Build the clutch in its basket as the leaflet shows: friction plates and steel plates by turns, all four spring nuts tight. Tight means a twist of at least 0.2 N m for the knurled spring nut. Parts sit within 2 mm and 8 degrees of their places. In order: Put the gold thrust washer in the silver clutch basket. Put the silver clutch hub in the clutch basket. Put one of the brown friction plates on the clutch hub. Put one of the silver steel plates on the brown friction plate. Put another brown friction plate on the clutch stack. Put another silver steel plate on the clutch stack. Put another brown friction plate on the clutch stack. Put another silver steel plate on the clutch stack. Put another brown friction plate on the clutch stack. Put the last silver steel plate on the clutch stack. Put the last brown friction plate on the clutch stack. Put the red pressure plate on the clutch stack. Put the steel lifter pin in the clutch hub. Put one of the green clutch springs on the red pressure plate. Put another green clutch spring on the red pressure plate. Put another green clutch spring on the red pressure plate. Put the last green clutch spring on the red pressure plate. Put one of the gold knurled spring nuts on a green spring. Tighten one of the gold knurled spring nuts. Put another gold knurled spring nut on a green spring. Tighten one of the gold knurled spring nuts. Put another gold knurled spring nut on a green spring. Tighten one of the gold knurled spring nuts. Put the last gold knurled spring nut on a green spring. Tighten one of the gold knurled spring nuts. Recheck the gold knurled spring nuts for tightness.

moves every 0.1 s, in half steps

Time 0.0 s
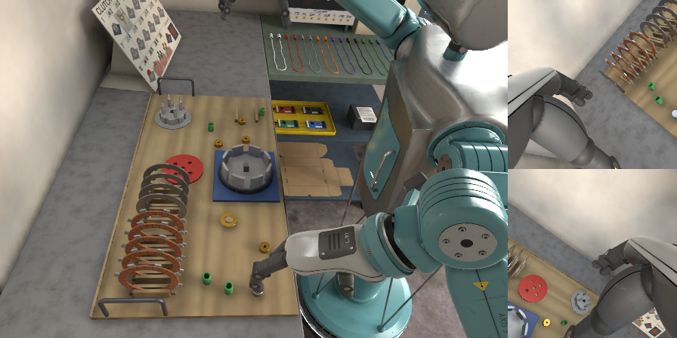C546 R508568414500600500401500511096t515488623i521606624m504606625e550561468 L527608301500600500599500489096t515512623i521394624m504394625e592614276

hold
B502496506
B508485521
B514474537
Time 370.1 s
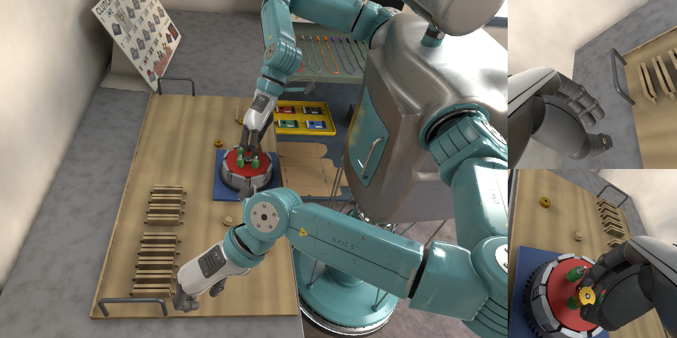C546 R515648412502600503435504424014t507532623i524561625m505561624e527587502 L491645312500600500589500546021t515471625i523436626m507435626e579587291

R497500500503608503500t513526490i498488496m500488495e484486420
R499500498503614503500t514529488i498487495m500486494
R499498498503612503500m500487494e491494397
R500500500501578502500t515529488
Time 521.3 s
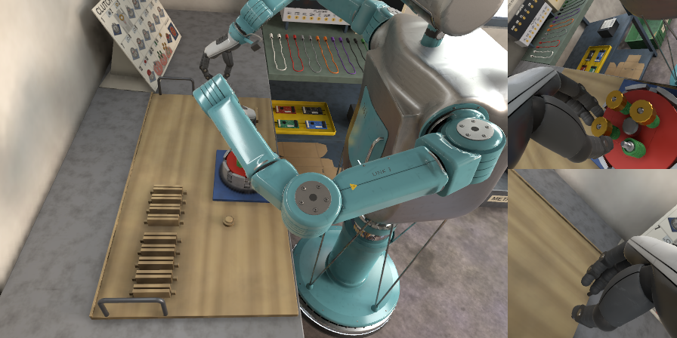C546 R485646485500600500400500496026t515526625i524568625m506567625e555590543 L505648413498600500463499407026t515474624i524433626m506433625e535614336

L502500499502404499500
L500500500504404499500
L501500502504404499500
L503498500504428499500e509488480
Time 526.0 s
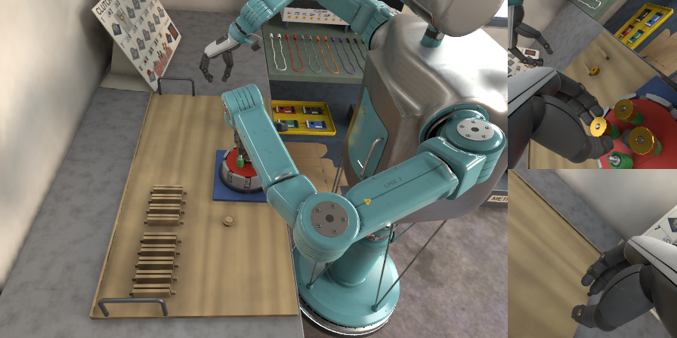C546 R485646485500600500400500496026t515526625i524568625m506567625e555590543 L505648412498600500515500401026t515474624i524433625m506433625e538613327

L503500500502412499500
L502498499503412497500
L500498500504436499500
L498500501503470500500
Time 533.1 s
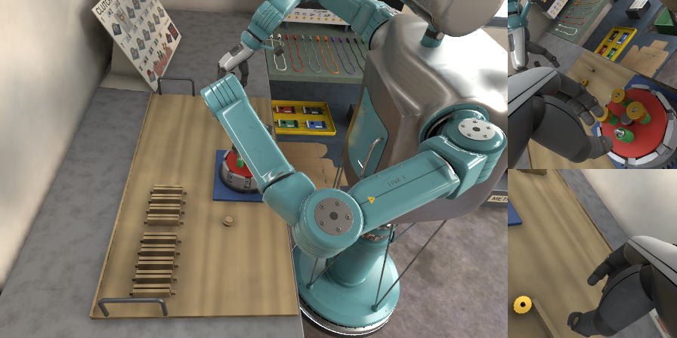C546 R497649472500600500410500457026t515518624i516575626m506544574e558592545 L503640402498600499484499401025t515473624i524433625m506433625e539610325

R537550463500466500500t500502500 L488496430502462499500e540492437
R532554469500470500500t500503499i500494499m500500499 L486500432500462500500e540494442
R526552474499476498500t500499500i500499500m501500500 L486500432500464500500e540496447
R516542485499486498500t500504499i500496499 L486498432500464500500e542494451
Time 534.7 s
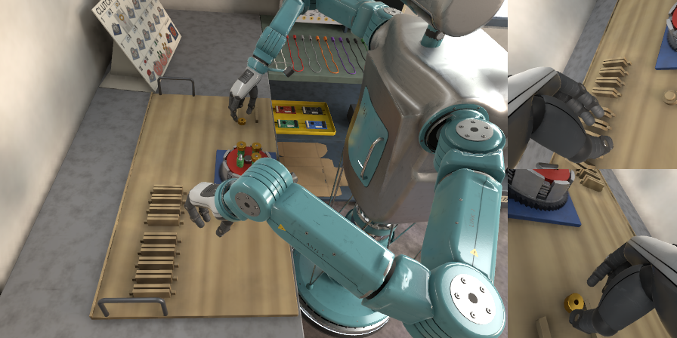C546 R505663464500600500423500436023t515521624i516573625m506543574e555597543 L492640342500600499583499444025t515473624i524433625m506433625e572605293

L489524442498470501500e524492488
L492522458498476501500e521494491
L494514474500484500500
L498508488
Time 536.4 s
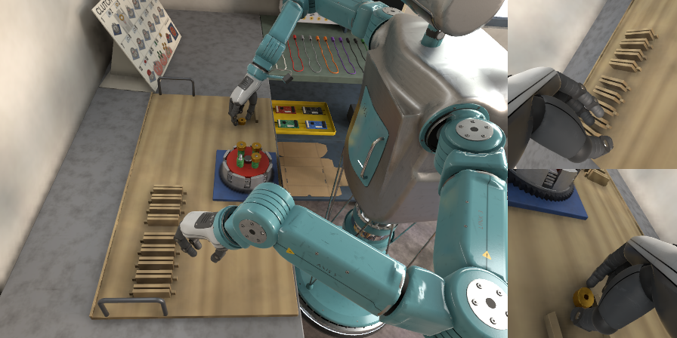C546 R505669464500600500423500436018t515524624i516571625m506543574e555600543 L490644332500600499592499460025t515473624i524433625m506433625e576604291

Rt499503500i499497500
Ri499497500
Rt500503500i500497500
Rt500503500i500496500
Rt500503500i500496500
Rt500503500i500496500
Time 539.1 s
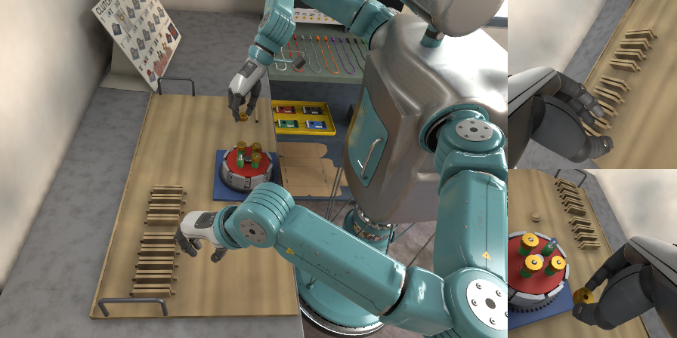C546 R505637429500600500426500432010t515529624i515564626m506544566e535581518 L490644332500600499592499460025t515473624i524433625m506433625e576604291

R500496398500498500500
R501508402500496500500
R498518412
R499526434498498501500
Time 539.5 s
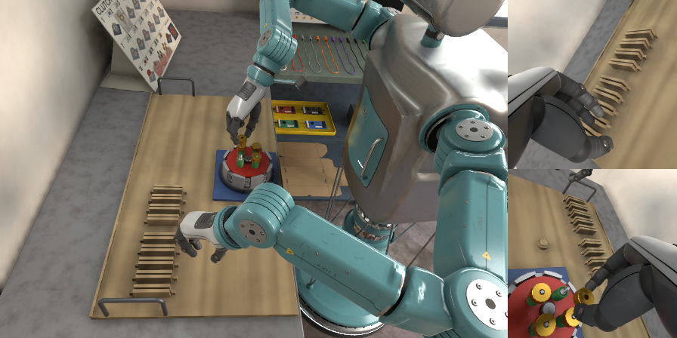C546 R505639407501600500428501431010t514529624i515564626m506544566e527581498 L490644332500600499592499460025t515473624i524433625m506433625e576604291

R499526460
R501520482
hold
R500502500
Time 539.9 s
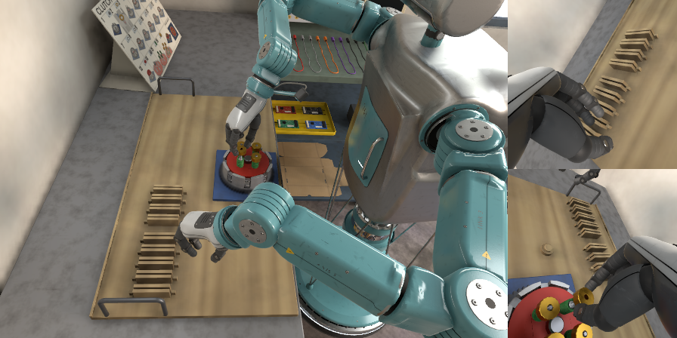C546 R505642403500600500428500431010t514529624i515564626m506544566e526584493 L490644332500600499591499460025t515473624i524433625m506433625e576604291

hold
hold
R500502500498500501500
hold
R501504502497500503500
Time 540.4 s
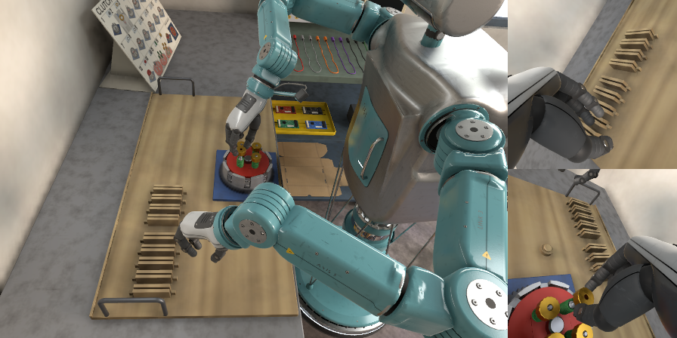C546 R505643403499600499428499431010t514529624i515564626m506544566e526584493 L490644332500600499592499460025t515473624i524433625m506433625e576604291

R501506502
R500506503496500501500
R498504501
hold
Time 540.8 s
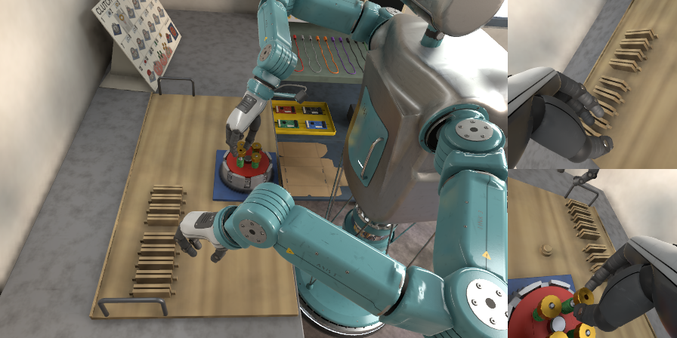C546 R505644403499600496428496431010t514529624i515564626m506544566e526585495 L490644332500600499592499460025t515473624i524433625m506433625e576604291

hold
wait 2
R501504502
R503508500e500496497
R500510500
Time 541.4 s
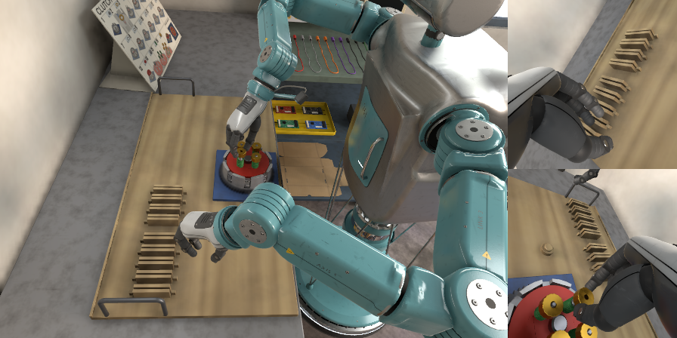C546 R505645403499600497428497431010t514529624i515564626m506544566e526585495 L490644332500600499592499460025t515473624i524433625m506433625e576604291

R500510500
R500510500
R500508500
hold
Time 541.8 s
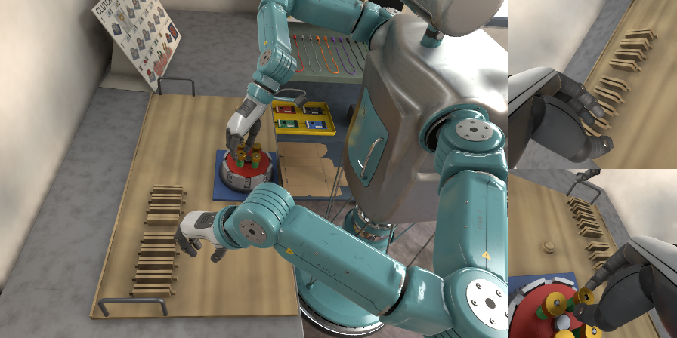C546 R505647403499600496428496431010t514529624i515564626m506544566e525586494 L490644332500600499592499460025t515473624i524433625m506433625e576604291

hold
Rm500500501
Rt500498500i500502500m500500502
Rt500495500i501505500m500500503
Rt496496500i504504500m500500503
Rt490500500i509500500
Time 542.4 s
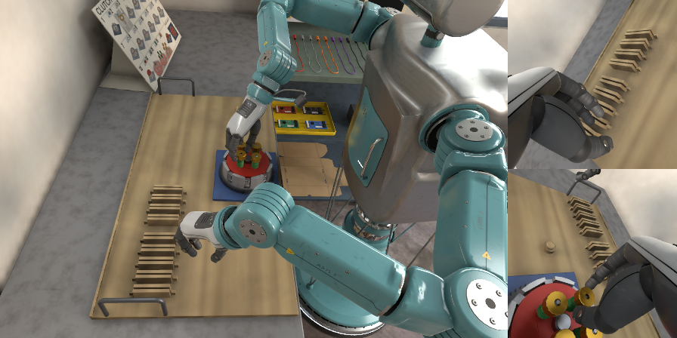C546 R505647403499600497428497431015t513525624i517568626m506544569e525586494 L490644332500600499592499460025t515473624i524433625m506433625e576604291

Rt486505500i513495500m500500502
Rt487508500i512493500m500500502
Rt492508500i506493500
Rt497509499i499493499
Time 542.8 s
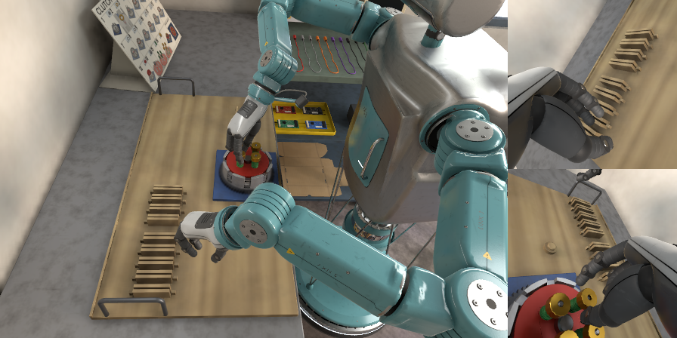C546 R506647403499600496428497431008t503530625i531562626m506543572e525586494 L490644332500600499592500460025t515473624i524433625m506433625e576604291

Rt501510498i495492498m500500501
Rt503507499
Rm500500501
Rt504505499i497497500
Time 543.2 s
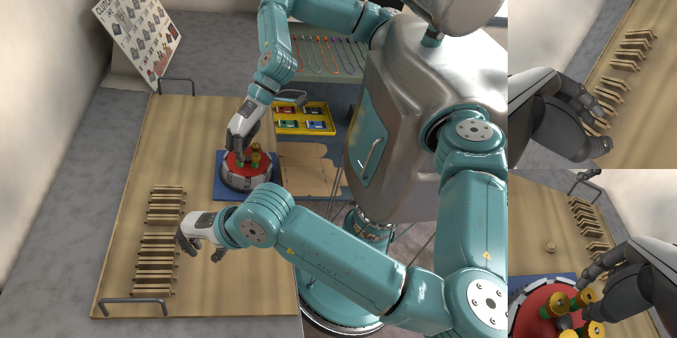C546 R506647403499600497428497431002t503533625i527558625m506543573e525586494 L490644332500600499592499460025t515473624i524433625m506433625e576604291

Rt505504498i496498499
Rt507504498i495499499
Rt507504498i494498498m500500501
Rt508504498i494498499
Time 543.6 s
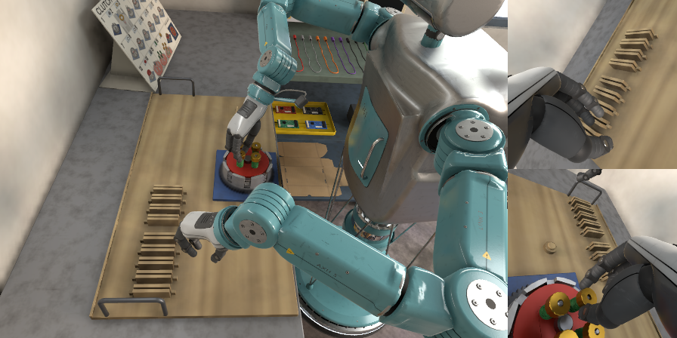C546 R506647403499600496428497430007t508531624i522562626m506543573e525586494 L490644332500600499592499460025t515473624i524433625m506433625e576604291

Rt507505498i494497499
Rt507506498i495496499
Rt503500500i496501500
Rt501497500i498503500
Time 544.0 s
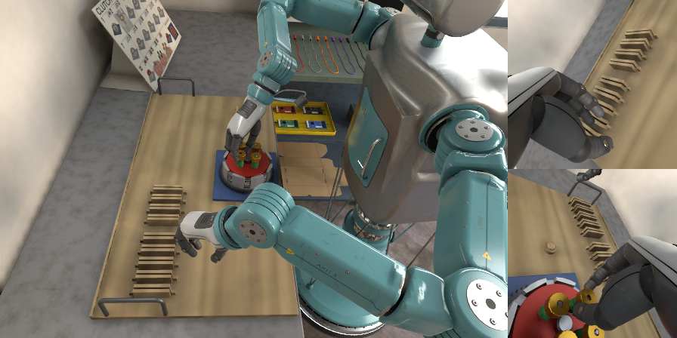C546 R505647403499600496428496430010t515529624i516565626m506543574e525586494 L490644332500600499592499460025t515473624i524433625m506433625e576604291

Rt499495500i499505500
Rt497496499i502504499
Rt492499500i507501500
Rt487504500i512497500
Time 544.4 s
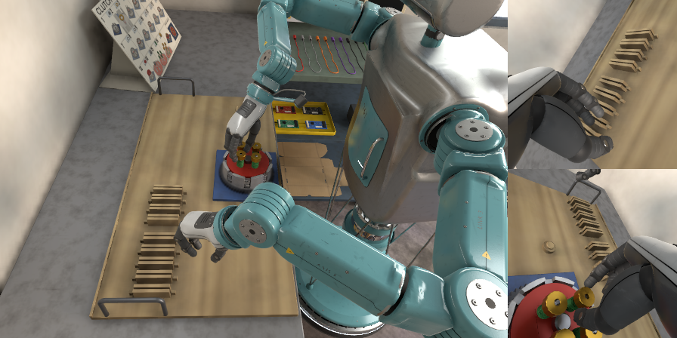C546 R505647403499600496428497431016t509525624i520568626m506544574e525586494 L490644332500600499592499460025t515473624i524433625m506433625e576604291

Rt486507500i513493500
Rt490508500i508492500
Rt495508499i502493499
Rt500510498i497492499
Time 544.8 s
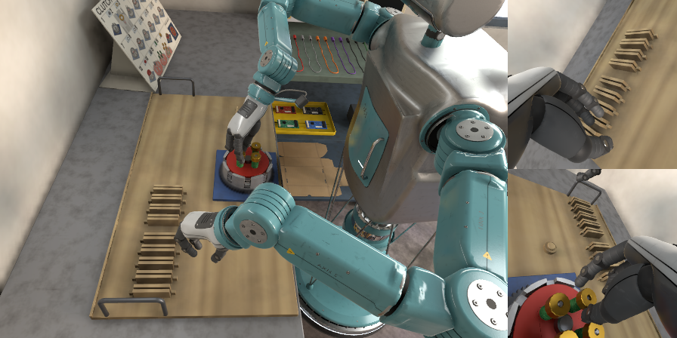C546 R506647403499600496428497431005t503532625i530559626m506544574e525586494 L490644332500600499592499460025t515473624i524433625m506433625e576604291

Rt502509498i495493499
Rt503506498i496496499
Rt503505499
Rt504505499i496498499
Rt505504499i495498499
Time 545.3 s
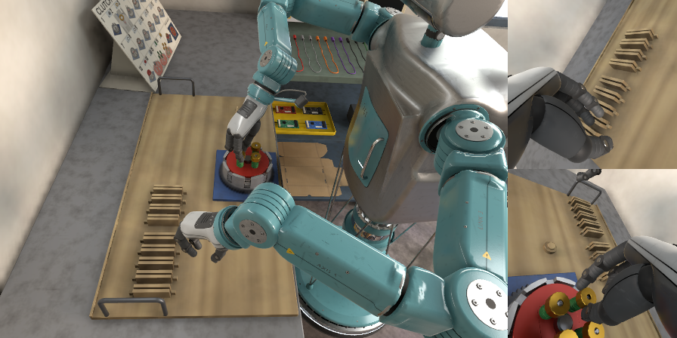C546 R505647403499600496428497431004t504532625i526558626m506544574e525586494 L490644332500600499592499460025t515473624i524433625m506433625e576604291

Rt507504498i495499498
Rt508504498i494498498
Rt508505498i494497499
Rt507506498i494496499
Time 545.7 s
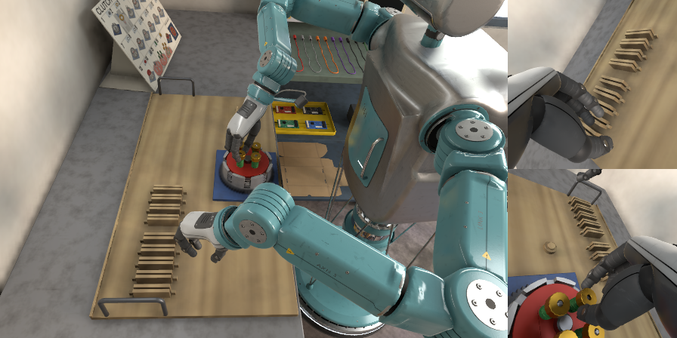C546 R505647403499600496428497430009t511530624i520563626m506544574e525586494 L490644332500600499592499460025t515473624i524433625m506433625e576604291

Rt505506498
Rt502499500i498501500
Rt500496500i499505500
Rt498495500i500505500
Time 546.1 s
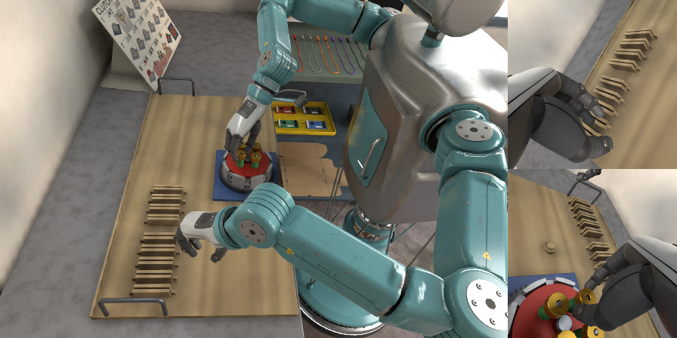C546 R505647403499600496428496431012t515528624i515566626m506544574e525586494 L490644332500600499592499460025t515473624i524433625m506433625e576604291

Rt494497500i504503500
Rt488501500i510498500
Rt486506500i514494500
Rt488508499i512493499
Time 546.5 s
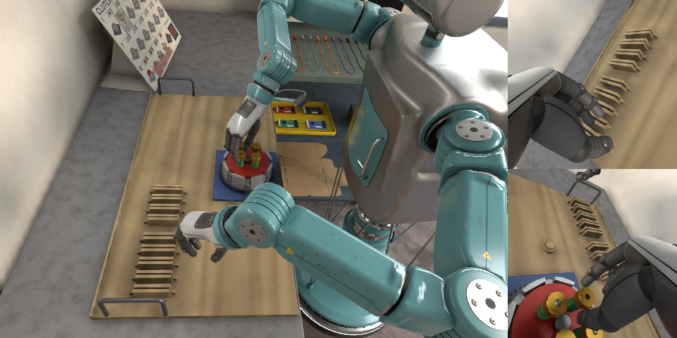C546 R505647403499600496428497431015t507526624i523567626m506544574e525586494 L490644332500600499592499460025t515473624i524433625m506433625e576604291

Rt494508499i505493499
Rt498509498i498492499
Rt501510498i495492499
Rt503507499
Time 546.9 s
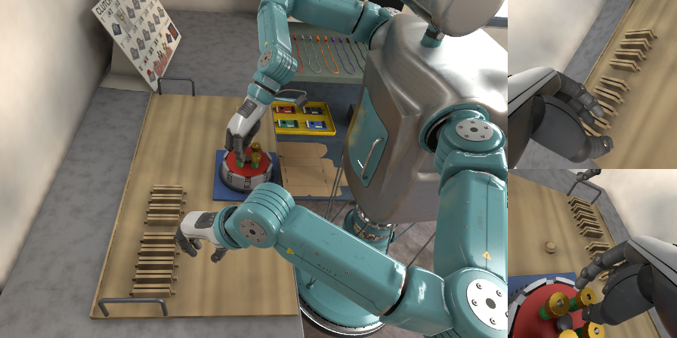C546 R505647403499600496428497431002t503533624i528557625m506544574e525586494 L490644332500600499592499460025t515473624i524433625m506433625e576604291

Ri497497499
Rt503505499i496498499
Rt505504499i496499499
Rt507504499i495499499
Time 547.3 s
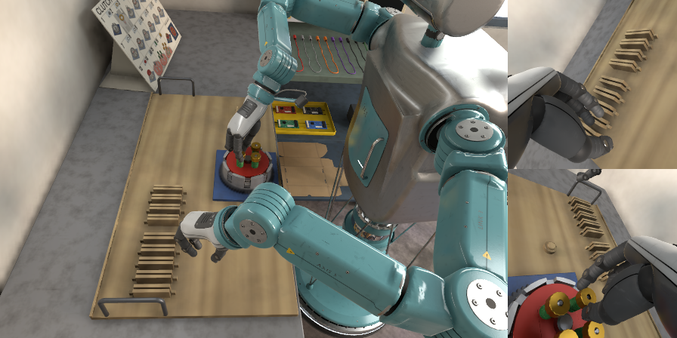C546 R506647403499600496428497431004t504533625i526559626m506544574e525586494 L490644332500600499592499460025t515473624i524433625m506433625e576604291

Rt508504498i494498499
Rt508504498i493498499
Rt508505498i494497499
Ri495495498
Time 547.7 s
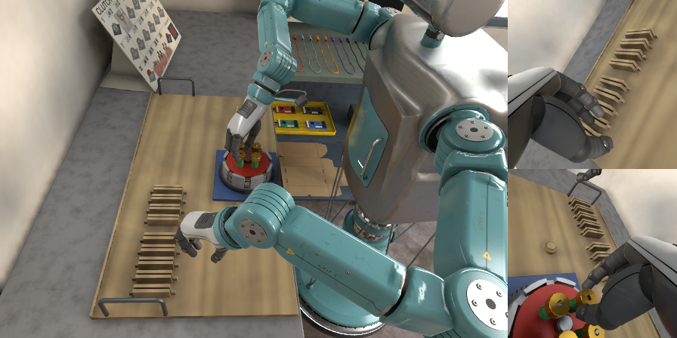C546 R505647403499600496428497430009t512529624i518563626m506544574e525586494 L490644332500600499592499460025t515473624i524433625m506433625e576604291

Rt502500499i497501499
Rt500497499i498504499
Rt500496499i500505500
Rt497497500i503504500
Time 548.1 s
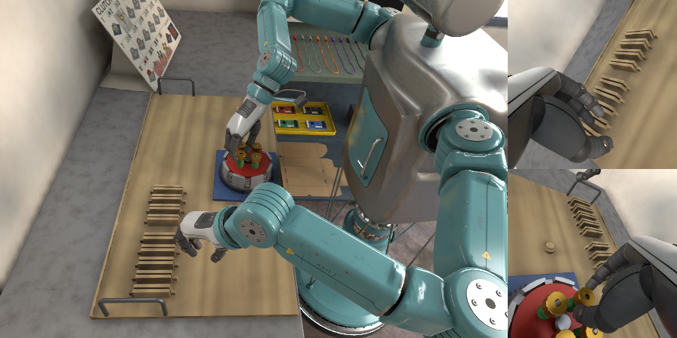C546 R505647403499600496428496431014t514527623i515567625m506544574e525586494 L490644332500600499592499460025t515473624i524433625m506433625e576604291

Rt491500500i508500500
Rt486504500i513496500
Rt486507500i513493500
Rt491508500i507493500
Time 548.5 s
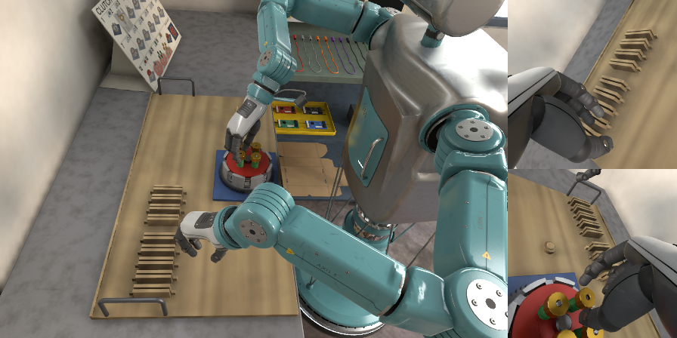C546 R505647403499600496428497431012t504528624i528565626m506544574e525586494 L490644332500600499592499460025t515473624i524433625m506433625e576604291

Rt496509499i500492499
Rt501510498i496492499
Rt502509498i495493499
Rt503506499i497496500
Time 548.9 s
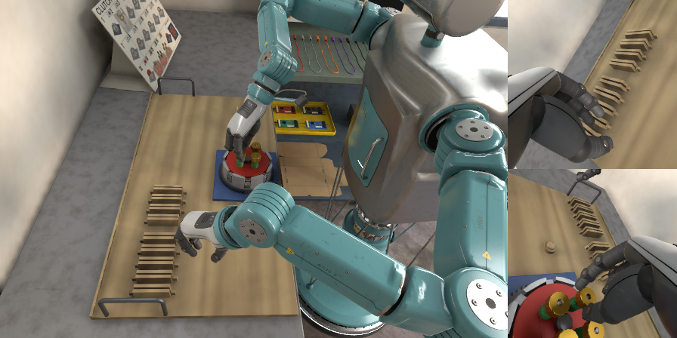C546 R505647403499600496428497431002t503534625i528557626m506544574e525586494 L490644332500600499592499460025t515473624i524433625m506433625e576604291

Ri497497499
Rt505504499i496498499
Rt506504498i495499498
Rt507503498i494499498
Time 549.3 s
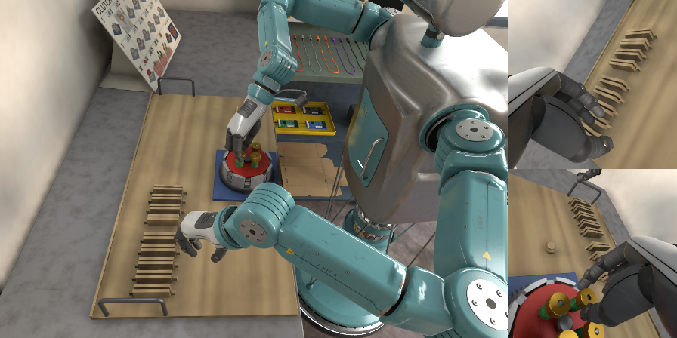C546 R506647403499600496428497430005t506532624i524560626m506544574e525586494 L490644332500600499592499460025t515473624i524433625m506433625e576604291

Rt508504498i494498498
Rt508505498i494497499
Rt507505498i495496499
Rt505506498
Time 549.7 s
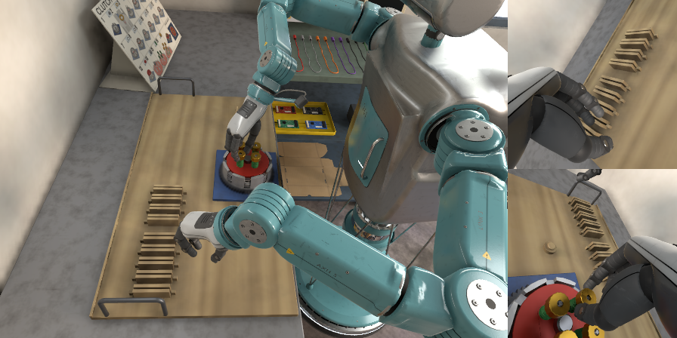C546 R505647403499600496428497430009t514529624i517564626m506544574e525586494 L490644332500600499592499460025t515473624i524433625m506433625e576604291

Rt501498500i498502500
Rt499495500i499505500
Rt498495500i501505500
Rt493498500i506502500
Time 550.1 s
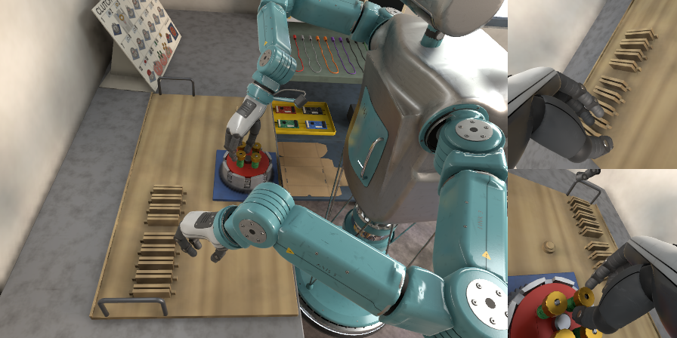C546 R505647403499600496428496431015t514525624i516568626m506544574e525586494 L490644332500600499592499460025t515473624i524433625m506433625e576604291

Rt488503500i511498500
Rt485507500i513494500
Rt489508500i509492500
Rt494508499i503493499
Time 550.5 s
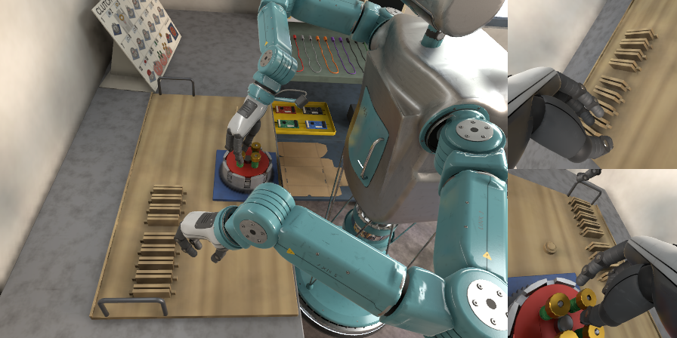C546 R506647403499600496428497431010t503528625i530563626m506544574e525586494 L490644332500600499592499460025t515473624i524433625m506433625e576604291

Rt499510498i498492499
Rt502510498i496492499
Rt503507499i496495499
Rt503505499i496497499
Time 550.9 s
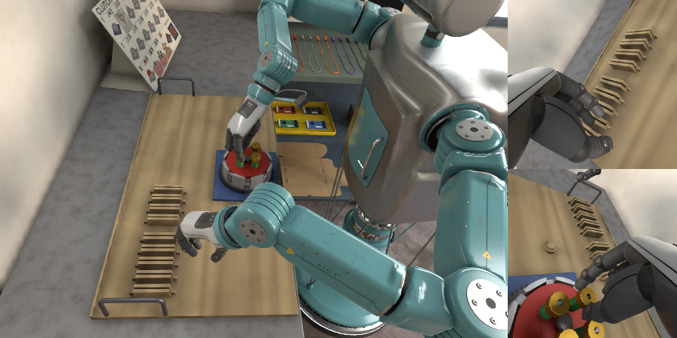C546 R506647403499600496428497431002t503533625i528557626m506544574e525586494 L490644332500600499592499460025t515473624i524433625m506433625e576604291

Rt504505499i496498499
Rt505504498i495498498
Rt507504498i495498498
Rt508504498i494498498
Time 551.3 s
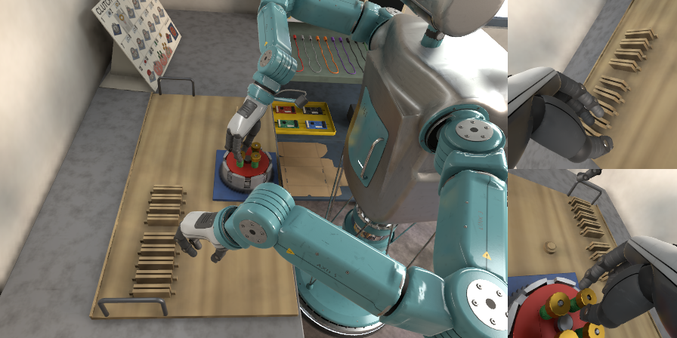C546 R505647403499600496428497430007t507531624i523561626m506544574e525586494 L490644332500600499592499460025t515473624i524433625m506433625e576604291

Rt508505498i494497499
R497500503t507505498i494496499
Rt506506498
Rt502499500i497501500
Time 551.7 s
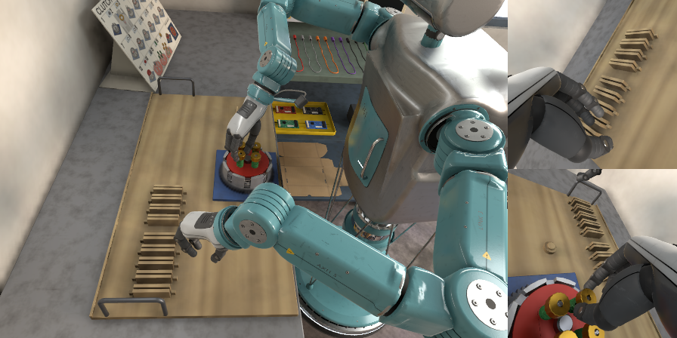C546 R505647403499600496428496430009t515529624i516564626m506544574e525586494 L490644332500600499592499460025t515473624i524433625m506433625e576604291

Rt500496500i499504500
Rt499495500i500505500
Rt495497500i504503500
Rt489501500i509500500
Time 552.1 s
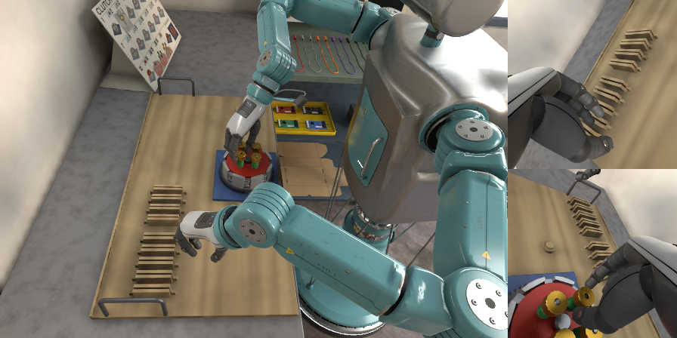C546 R505647403499600496428496431016t512525624i518568626m506544574e525586494 L490644332500600499592499460025t515473624i524433625m506433625e576604291

Rt485505500i513495500
Rt487508500i512493500
Rt492508499i506492499
Rt497509498i499492499
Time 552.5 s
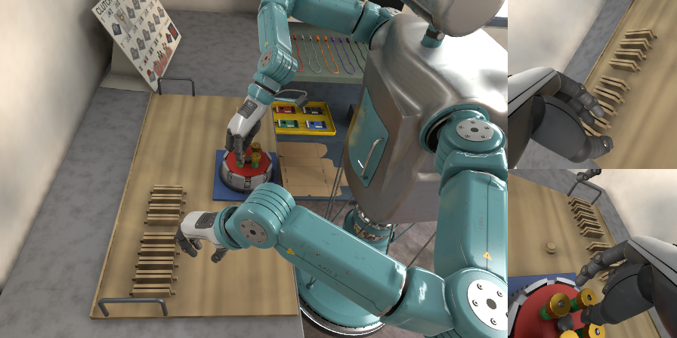C546 R506647403499600496428497431006t503531625i531561626m506544574e525586494 L490644332500600499592499460025t515473624i524433625m506433625e576604291

Rt501510498i495492499
Rt503507499
Ri497497499
Rt504505499i497497499
Rt505504498i496498498
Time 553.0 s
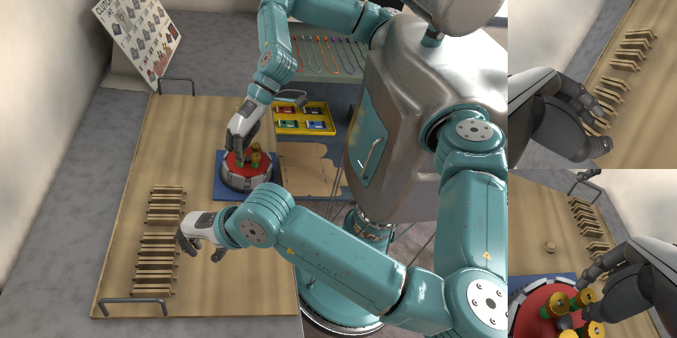C546 R505647403499600496428497431003t504533625i527558626m506544574e525586494 L490644332500600499592499460025t515473624i524433625m506433625e576604291

Rt506504498i495499498
Rt507504498i494499498
Rt508504498i494498499
R496500501501500502500t508505498i494497499
